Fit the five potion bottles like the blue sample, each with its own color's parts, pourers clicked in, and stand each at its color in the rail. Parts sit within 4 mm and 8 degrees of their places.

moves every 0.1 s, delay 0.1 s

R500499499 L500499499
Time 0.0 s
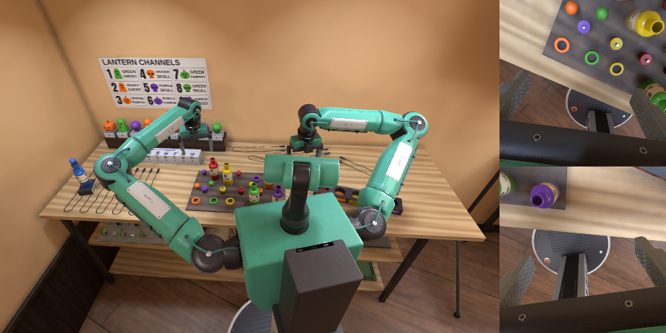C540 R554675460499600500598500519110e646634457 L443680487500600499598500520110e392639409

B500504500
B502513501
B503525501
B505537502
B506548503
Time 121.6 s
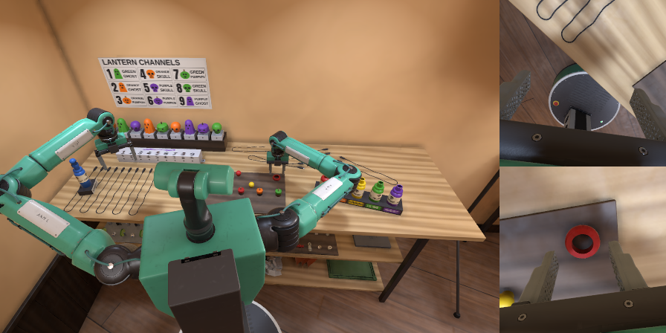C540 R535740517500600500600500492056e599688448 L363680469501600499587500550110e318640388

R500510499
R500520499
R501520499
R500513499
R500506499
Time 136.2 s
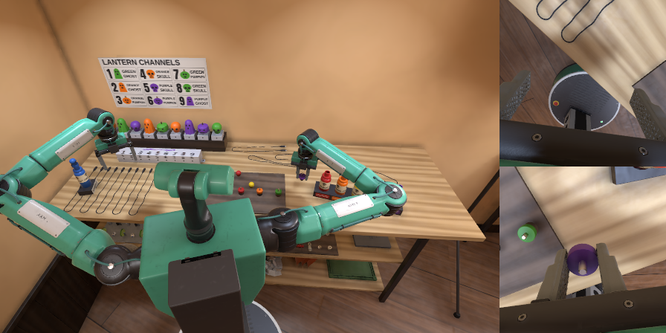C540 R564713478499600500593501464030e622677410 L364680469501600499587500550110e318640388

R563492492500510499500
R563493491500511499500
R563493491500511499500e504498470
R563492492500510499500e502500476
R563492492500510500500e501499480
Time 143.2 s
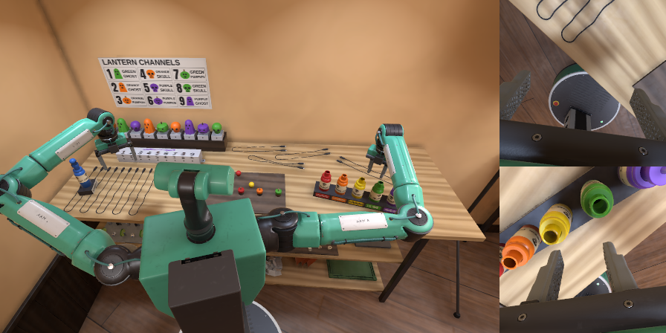C540 R632702470501600500578499437044e626672380 L364680469500600499587500550110e318640388

R436514508500487501500
R436514508500488501500
R436515508500488501500e499505522
R436516508500488501500e498507527
R437515509500488501500e497507530
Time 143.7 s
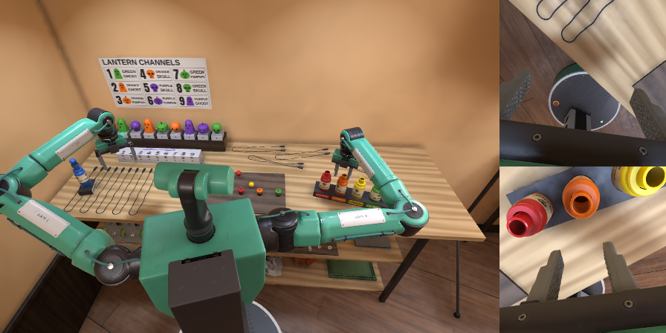C540 R601710475501600500589499454044e626672386 L364680469500600499587500550110e318640388

R437516509500488501500
R437516508500487501500
R438516508500487501500
R439517508500488501500
R439519508500489501500
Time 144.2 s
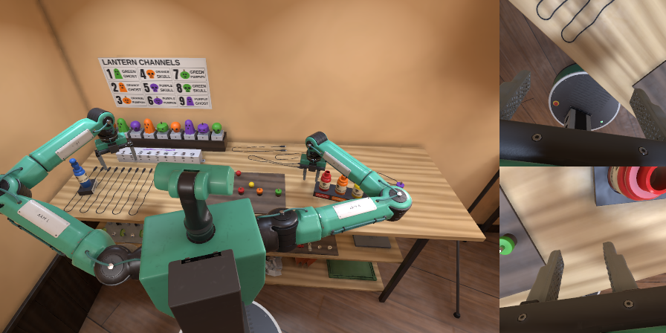C540 R568719481500600500597500476044e623677404 L364680469500600499587500550110e318640388

R440519508500489500500e481510548 Le500500501
R443520507501491500500
R449521507501493501500
R464523504
R479521502
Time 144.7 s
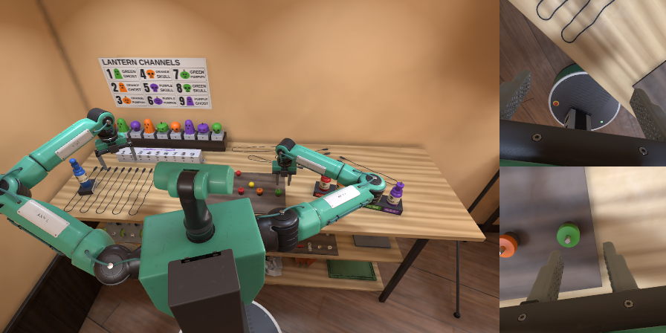C540 R538731486500600500600500492044e613683429 L363680469501600499587500550110e318640388

R491512500500500500500
hold
hold
hold
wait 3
R501500500
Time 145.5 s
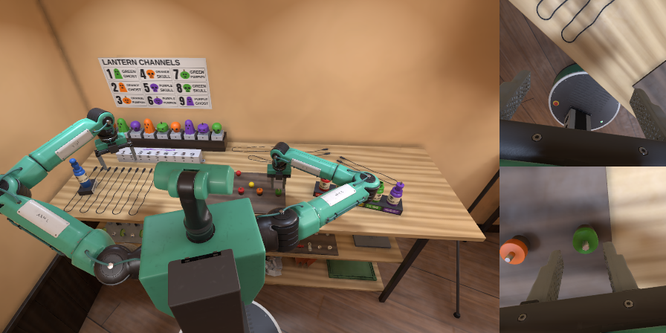C540 R534735486500600500600500492044e611685433 L363680469501600499587500550110e318640388

hold
hold
hold
R501508498
R502517498
R502520498
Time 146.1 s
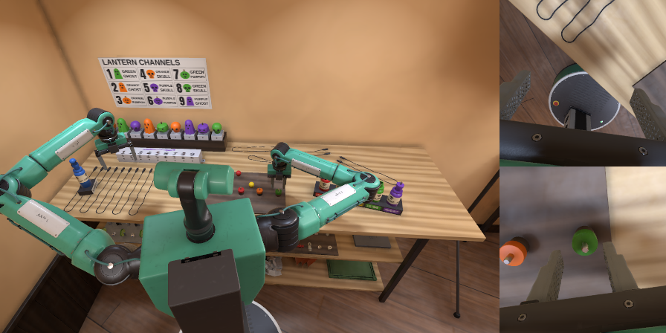C540 R534737486500600500600500492044e611686433 L363680469501600499587500550110e318640388

R501518499
R500514499
R500509499
hold
hold
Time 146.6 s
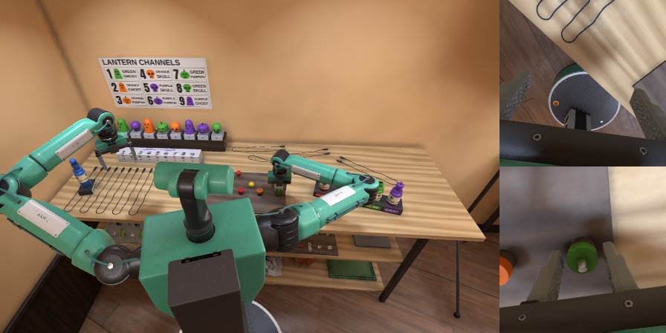C540 R535746486500600500600500492044e611688432 L363680469501600499587500550110e318640388

R500499499500500500460
R500500499500500500460
R500500499500500500466
hold
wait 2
R500485499
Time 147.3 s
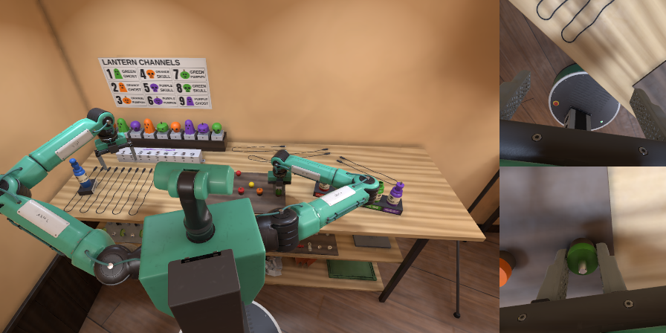C540 R535746486500600500600500492030e611688432 L363680468501600499587500550110e318640388

R501470499
R511459498501501500500
R523457496500502500500
R539460494500505500500
R551466493500507500500
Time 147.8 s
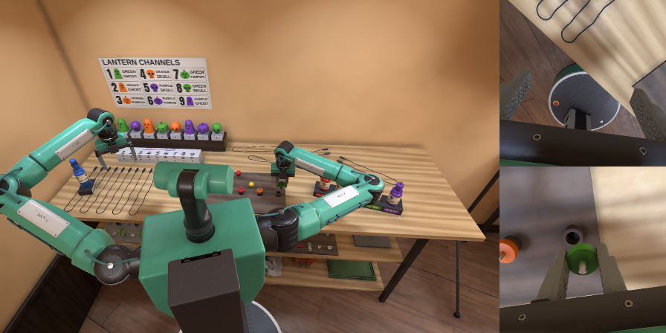C540 R540731485500600500600500491030e614684428 L363680469501600499587500550110e318640388

R558472492500509500500
R560477491500510500500
R561480491500510499500
R562482492500510499500
R562485492500510500500e508494466
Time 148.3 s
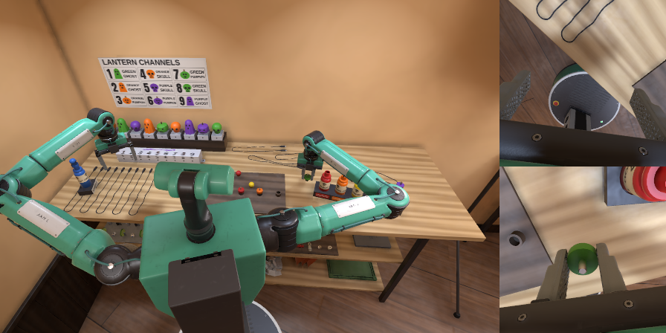C540 R571716481500600501597501475030e623677405 L364680468501600499587500550110e318640388

R562486491500510500500e506498469
R562486491500509499500
R563487491500509499500
R563488492500510499500
R563489492500510499500
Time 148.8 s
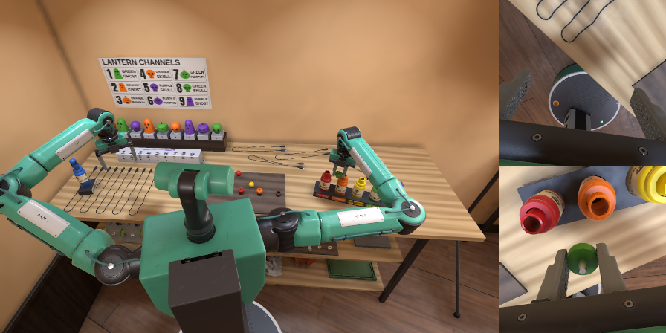C540 R605709476499600500591501458030e626674387 L364680469501600499587500550110e318640388

R563491492500510499500
R562493491500509499500e500500495
R558497492500507499500e500501499
R551502493500505499500e500502501
R536509495
